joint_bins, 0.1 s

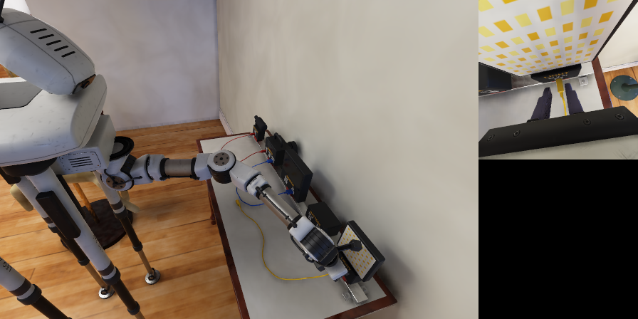R joints 13 99 106 56 -74 -73 -75, 871 -428 89, 54 3 -84, 2 -100 -2, 27. Torso joints 589. Base. Camera 459 -693 805, 23 75 -62, 96 -28 2

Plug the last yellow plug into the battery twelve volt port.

119 133 125 145 128 117 107 76 128 128 128 128
